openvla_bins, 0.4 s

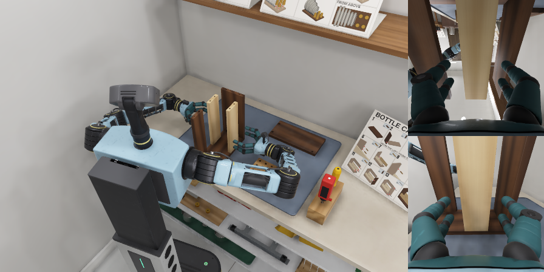R 176 8 1633, -81 -37 46, 58 -61 54, 86, tips 18 -51 131, 19 51 131, -19 51 131, -19 -51 131. L 1 -97 1702, 81 36 -46, 58 -61 54, 87, tips 19 51 131, 19 -52 131, -19 -51 131, -19 51 131. Base. Camera 1291, -8 -70 -71

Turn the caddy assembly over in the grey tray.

128 128 128 128 128 128 197 128 128 128 128 128 128 128 128 128 128 128 128 134 145 141 128 128 128 197 128 128 128 128 128 128 128 128 128 128 128 128 128 128 128
